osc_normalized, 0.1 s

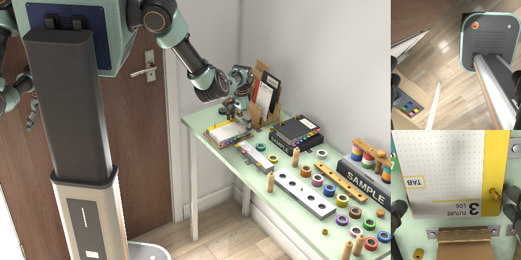R 426 -462 40, 0 0 -100, 76 65 0, 113, tips 0 -66 146, 12 65 147, -12 64 147. L 140 242 138, -1 1 -100, -2 -100 -1, 126, tips 0 75 145, 12 -74 147, -12 -74 147. Base. Camera -1242 -590 1206, 80 15 -58, 17 -98 -2

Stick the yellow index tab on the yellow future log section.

[0.000, -0.003, 0.061, 0.000, 0.000, 0.000, -0.81, 0.000, 0.000, 0.000, 0.000, 0.000, 0.000, 0.000, 0.000, 0.000, 0.000, 0.000, 0.000, 0.000, 0.000, 0.000, -1.00, 0.000, 0.000, 0.000, 0.000, 0.000, 0.000, 0.000, 0.000, 0.000, 0.000, 0.000, 0.000]
